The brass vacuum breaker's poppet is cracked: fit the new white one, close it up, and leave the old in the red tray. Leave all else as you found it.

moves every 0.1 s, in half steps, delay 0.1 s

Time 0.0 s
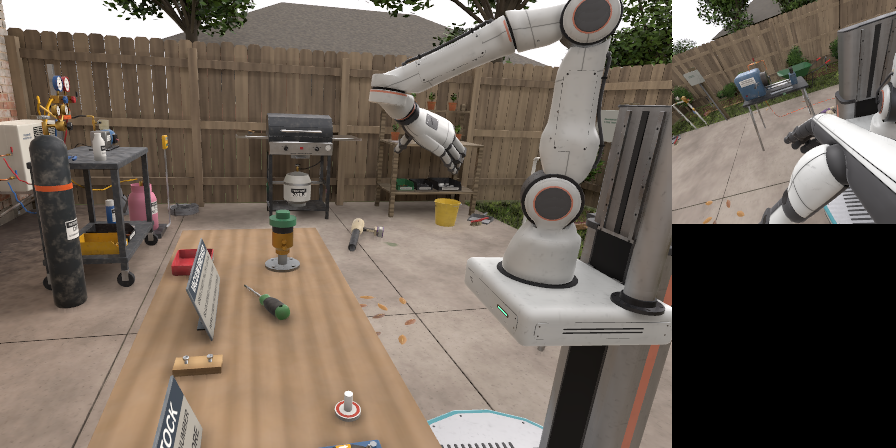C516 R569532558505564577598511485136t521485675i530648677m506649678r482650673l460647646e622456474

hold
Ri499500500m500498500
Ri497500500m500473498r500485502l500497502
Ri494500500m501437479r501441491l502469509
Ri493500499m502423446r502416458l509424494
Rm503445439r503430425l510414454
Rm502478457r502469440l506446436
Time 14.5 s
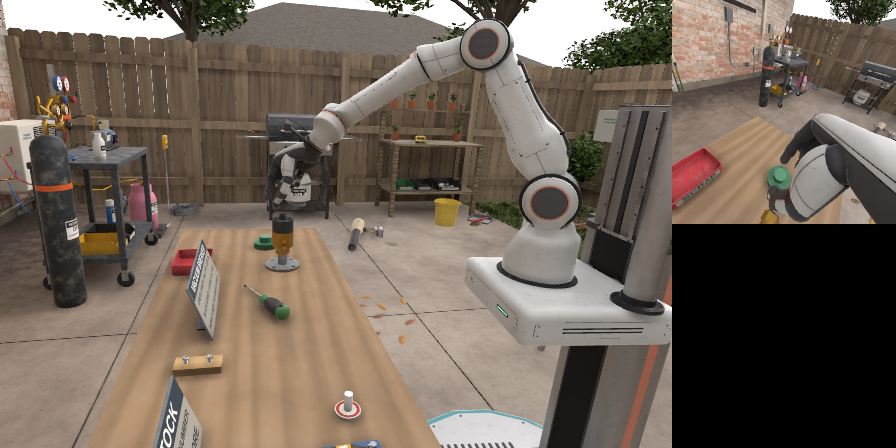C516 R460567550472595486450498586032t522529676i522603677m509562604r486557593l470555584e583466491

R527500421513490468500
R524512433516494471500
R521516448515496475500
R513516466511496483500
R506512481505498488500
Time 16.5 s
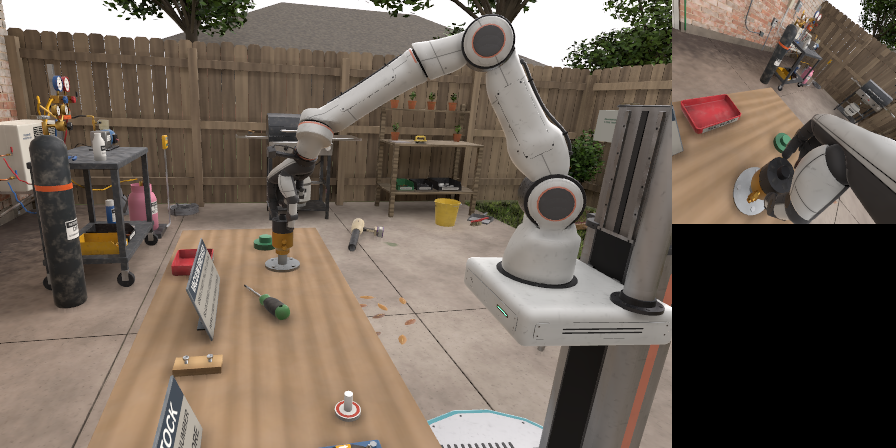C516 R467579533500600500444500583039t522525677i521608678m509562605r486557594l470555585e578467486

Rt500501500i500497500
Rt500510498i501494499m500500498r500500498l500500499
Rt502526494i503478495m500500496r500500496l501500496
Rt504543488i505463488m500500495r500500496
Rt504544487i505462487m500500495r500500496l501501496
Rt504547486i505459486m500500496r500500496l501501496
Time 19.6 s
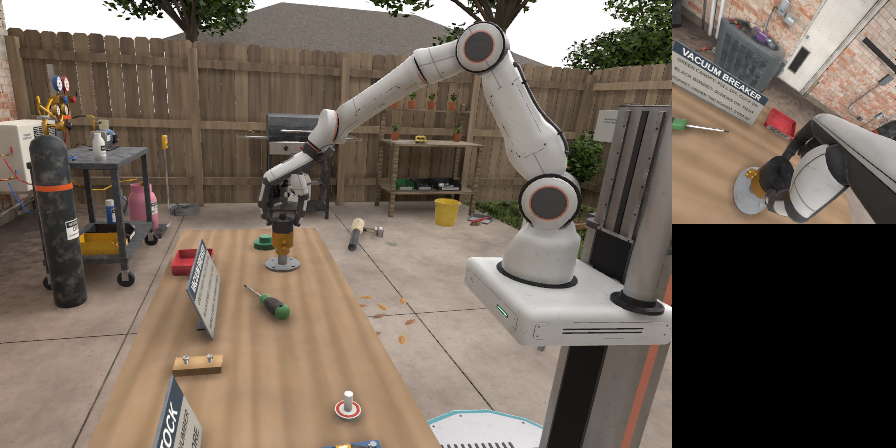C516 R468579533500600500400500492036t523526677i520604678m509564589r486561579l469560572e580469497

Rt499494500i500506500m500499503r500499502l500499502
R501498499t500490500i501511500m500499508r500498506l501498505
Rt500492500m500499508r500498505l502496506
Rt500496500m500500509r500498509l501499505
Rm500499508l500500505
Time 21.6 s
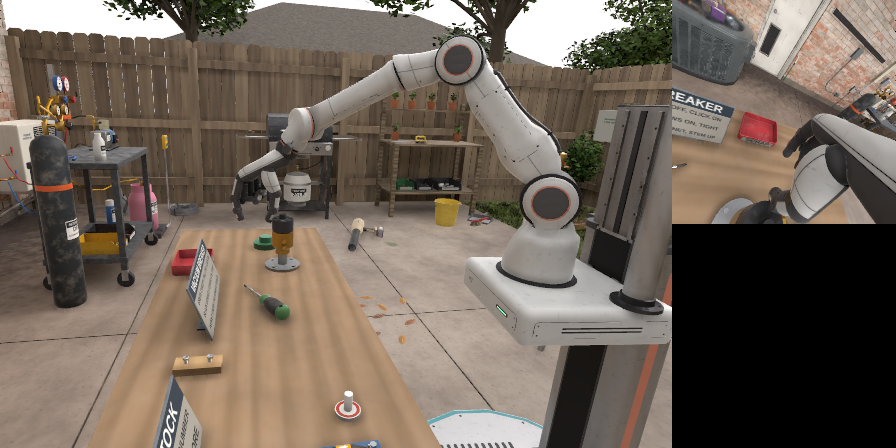C516 R449578534500600499403500523035t524532675i521615678m509562605r486557594l470555585e571474494

R543502483500520500500t502485502
R550502499501518499500t497484501
R547502514501516499500t493485500
R539502528501516499500t491488500
R531500540501516499500t487495500
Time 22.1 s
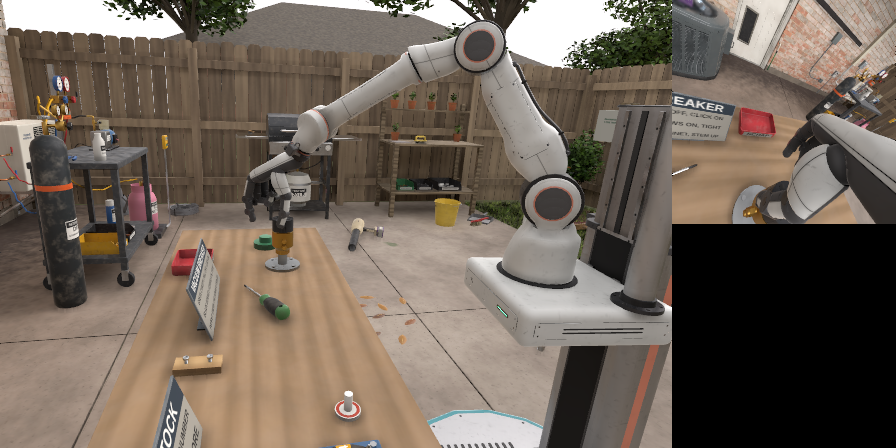C516 R459578532500600499408500540055t534512677i521615678m509562605r486557594l470555585e578468491

R520500546501516499500t487502500
R510500548501516499500t486509500
R495500547501516501500t490514500
R482498540501516501500t495517500
R470498529503518500500t502517500
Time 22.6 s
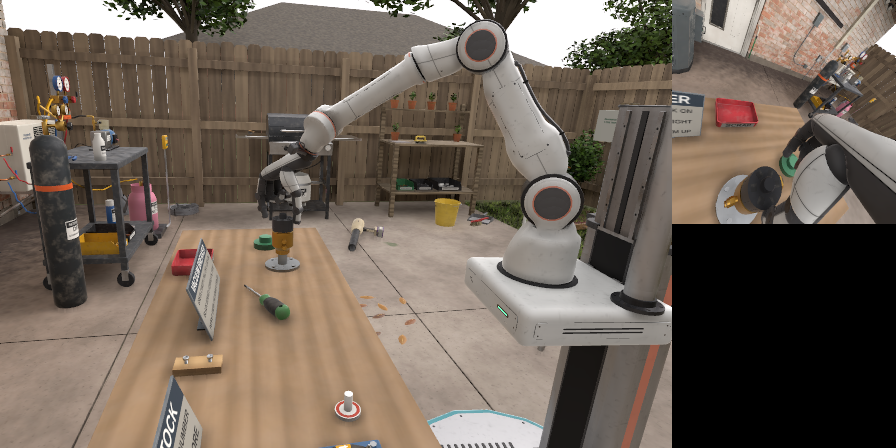C516 R462578543500600499416500554060t513507676i521615678m509562605r486557594l470555585e577470494

R462498514503520500500t507516500
R462496494501520501500t510511501
R469498477501520501500t513505501
R483500462503520500500t513498501
R498500458501520499500t512491501
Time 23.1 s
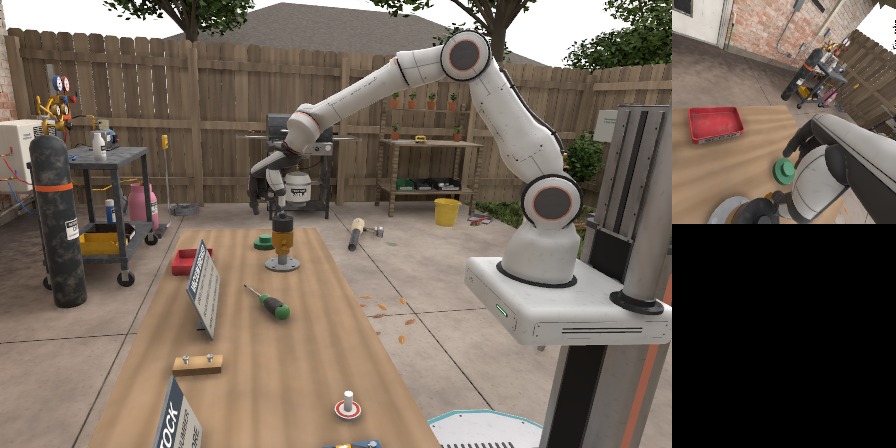C516 R453578545500600500426500567035t517533675i521615678m509562605r486557594l470555585e570474493

R518502460500520500500t508485502
R534502466500518500500t502482502
R546502480501518499500t497481502
R552504494501518499500t492483501
R551502509501516499500t490489500
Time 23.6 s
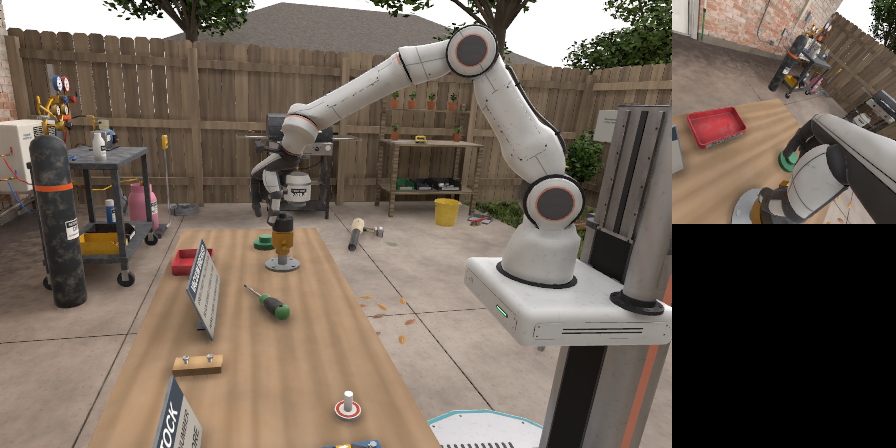C516 R457577536499600500438500579047t534520677i521615678m509562605r486557594l470555585e572471488

R548502522501516499500t488496499
R538502532500516497500t487503499
R528500540500516497500t487509500
R516498545501516499500t491514500
R509498546501516499500t497516500
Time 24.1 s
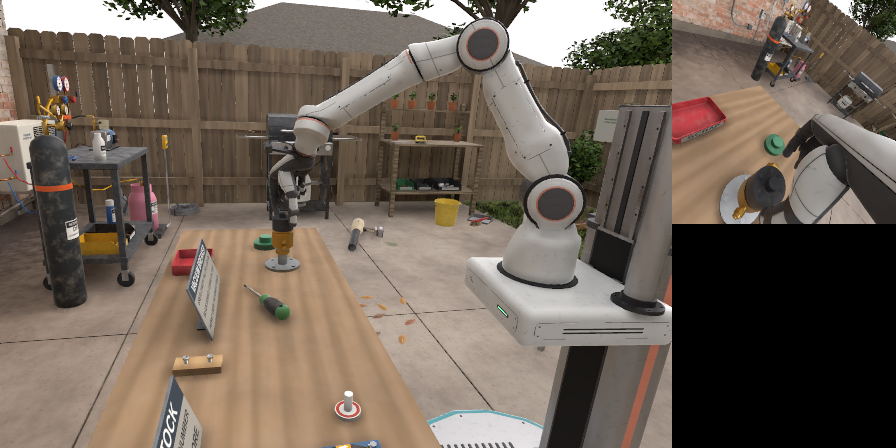C516 R468578543500600499453501588063t516504676i521615678m509562605r486557594l470555585e576469489

R520498543t503517500
R532498530501504501500t507515500
R538498497t506505501
R531498466t505498501
R518498448t503495501
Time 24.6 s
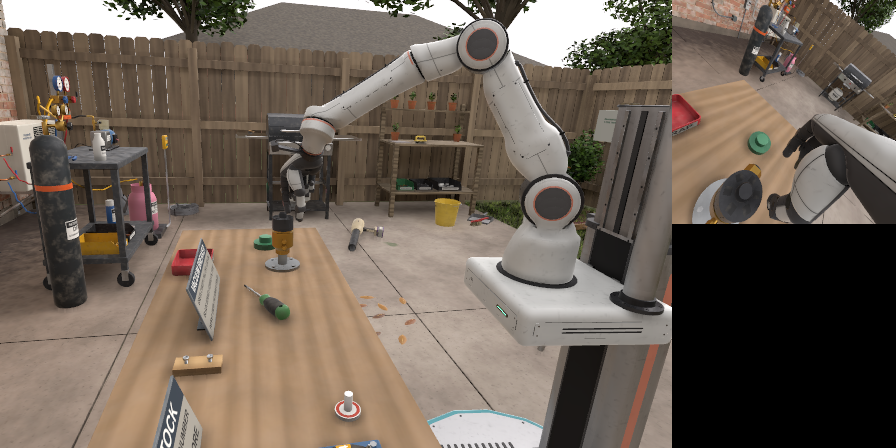C516 R474578550499600500459500591044t518523676i521615678m509562605r486557594l470555585e579468490

R506498446
R492498447
R478498453
R466500463
R461500475499508499500
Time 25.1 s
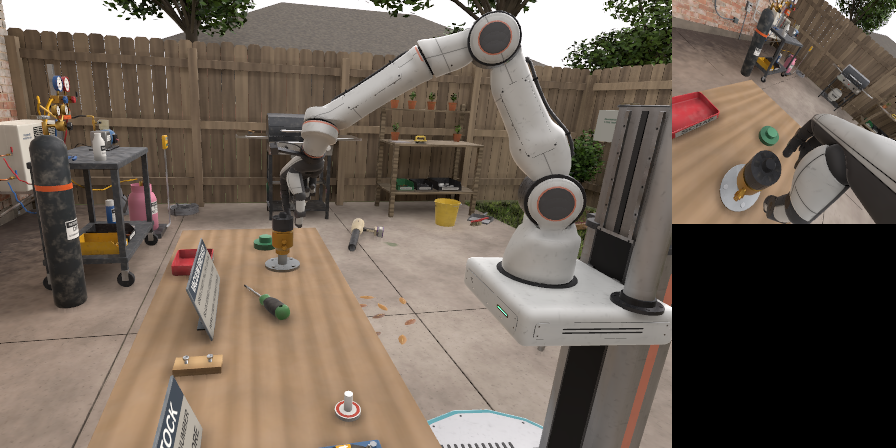C516 R472578535499600501459499591049t521518677i521615678m509562605r486557594l470555585e579467484

R477500487499536499500
R496500496499564499500
R501498499500576500500
R501500499500572500500
R503500497500542497500
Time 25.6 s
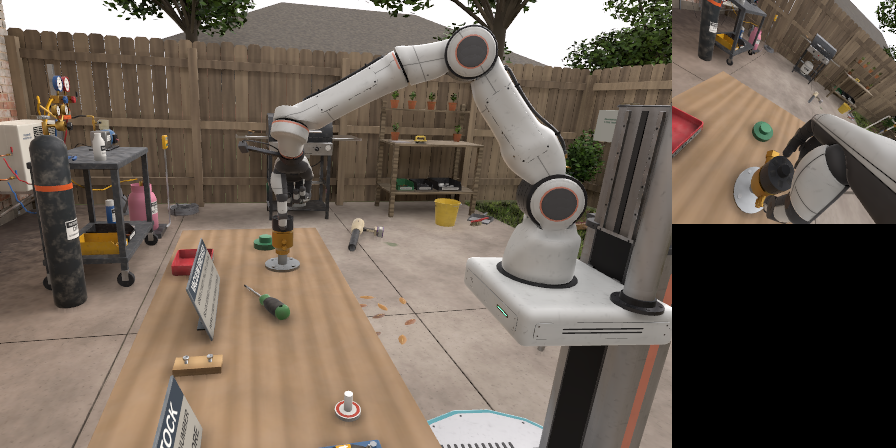C516 R468577532499600500506500600049t521518677i521615678m509562605r486557594l470555585e564477483

R503500500500514497500
hold
Rt500505500i500497500
Rt500510500i500491500
Rt500513500i500488500
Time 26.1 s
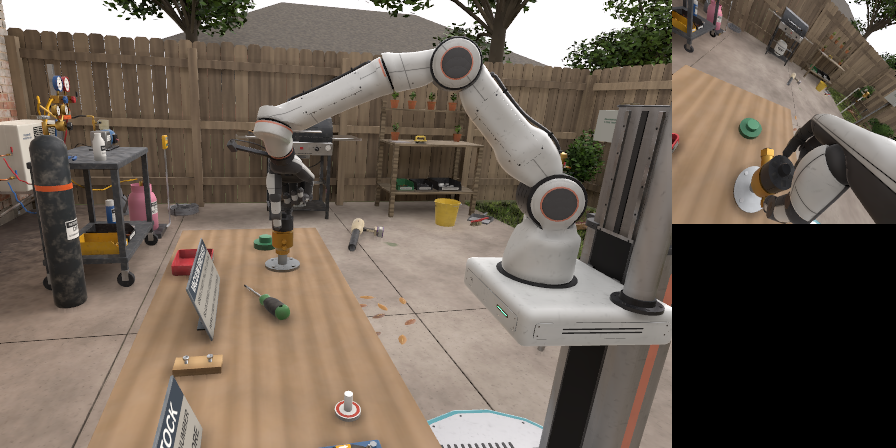C516 R468578532500600500518500598046t521521677i521614678m509562605r486557594l470555585e562478484

Rt500511500i500488500
Rt500499500i500499500
Rt501511498i502488498m500500498r500500498l501500498
R503498500t503528493i504472493m500499495r500500496l501501496
Rt504543486i506458486r500500496
R503496500500498500500t504541487i505459487m500500495r500500496l501501496
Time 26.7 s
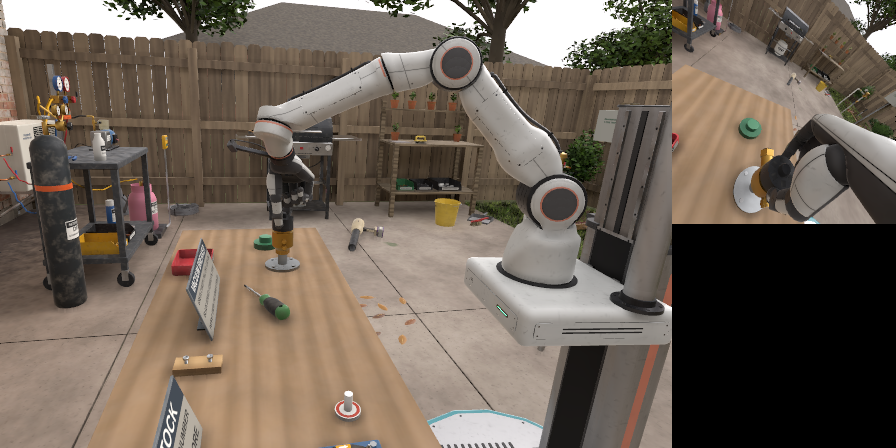C516 R468578532500600500518500598031t521530677i522604678m509562603r486557592l470556583e562478484

R501494501501488501500t504543486i506457486m500500495r500500496l501501497
R501492501501470501500r500500496l501501497
R501492501499444501500i505457486m500500496r500501496l500501497
R500492503499420501500t506543486m500500496r500501496l500501497
R500492503500410503500
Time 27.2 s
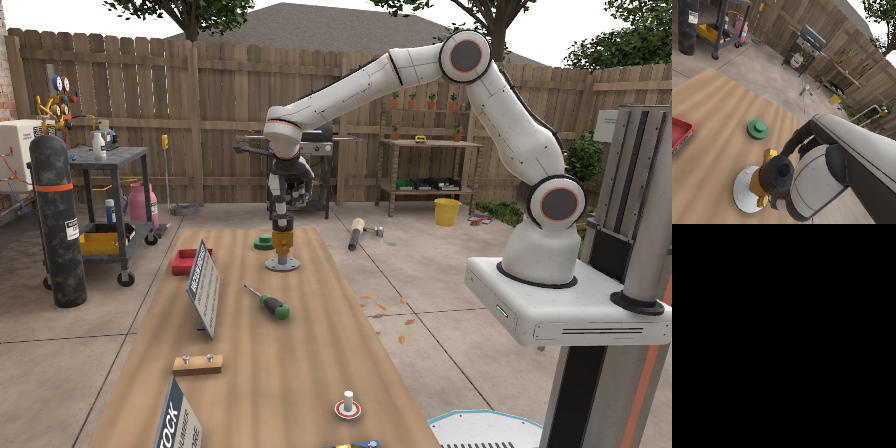C516 R468578532501600500487500599030t520531676i524603678m509561595r486558585l470558576e571471484

R501492501500408503500t506544486m500501496r499501496l500501497
R501490501499426504500
R501490501499448504500
R500492500499460504500m500502498r500502498l500501499
R500492500499462504500
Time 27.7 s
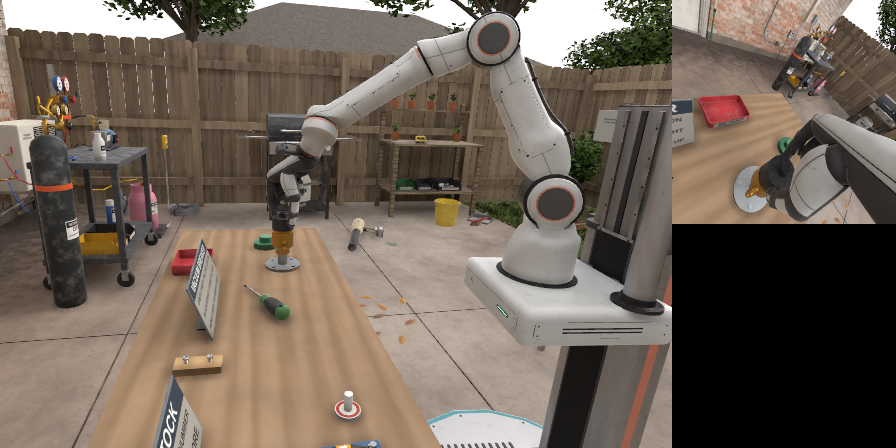C516 R468578533501600500427501568030t522531677i521603678m509562590r486559581l469559573e582465487

R500492500499464501500
R503494500499464501500
R503498500499466501500
R503498500499468501500
R503500500499468501500
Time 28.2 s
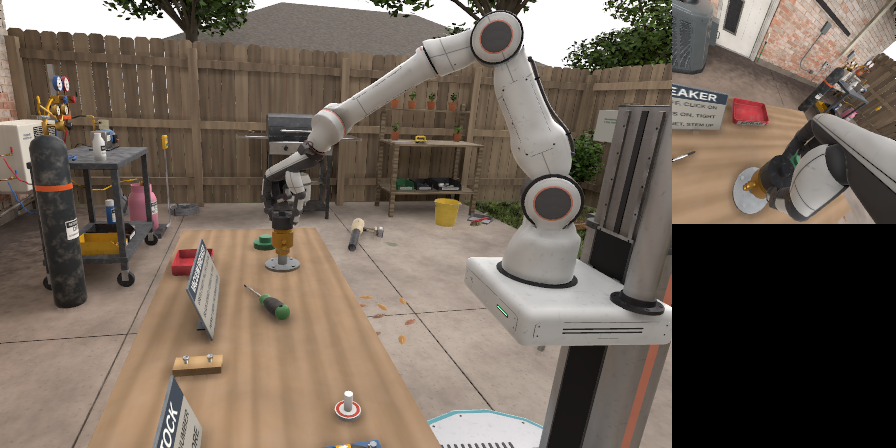C516 R468577533501600501408500540031t522531677i521603678m509564589r486560579l469560572e584465489

R503500500497468500500
R503500500497468500500
R500498497497476500500
hold
R503500497499498501500
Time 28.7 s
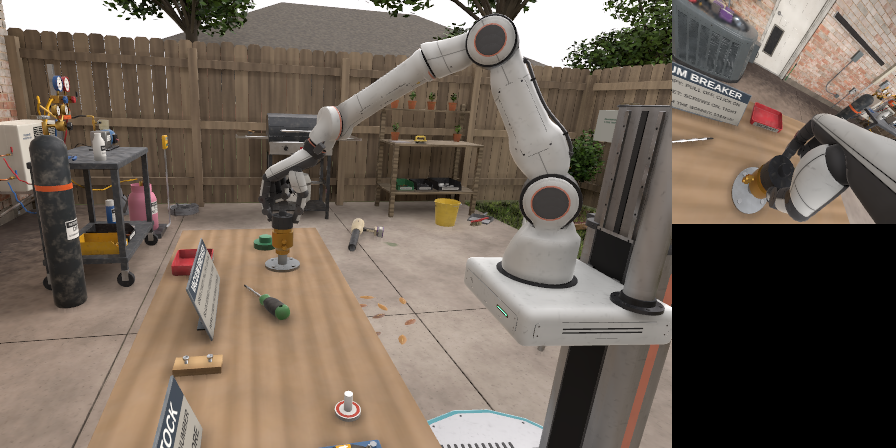C516 R468577533501600501401501515031t522531677i521603678m509564589r486560579l469560572e583466492

hold
hold
hold
R501498499500480500500
R501498499500462500500
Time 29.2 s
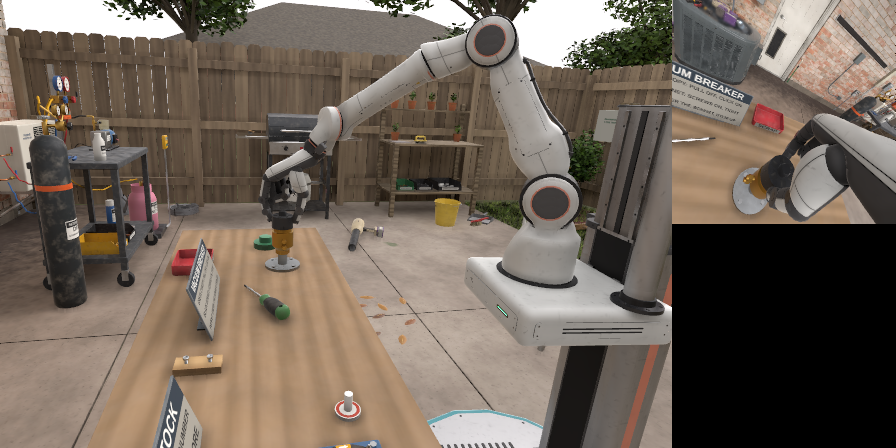C516 R468577533500600501401500513031t522531677i521603678m509564589r486560579l469560572e583466493

R501498501499456501500
R501498501499454501500
R503498500497446500500
R501498499497434500500
R503498500497432500500
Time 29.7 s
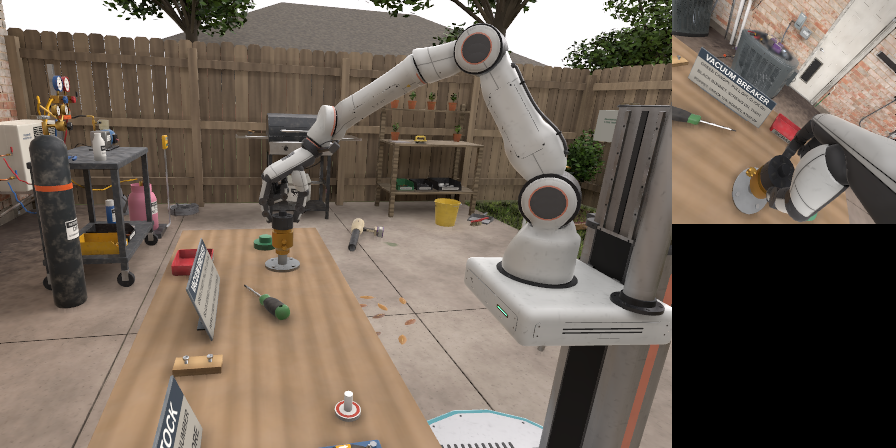C516 R468577533500600501406501467031t522531677i521603678m509564589r486560579l469560572e577472501

R503496500497458500500
R503494500
hold
hold
Rt503544486r499501500
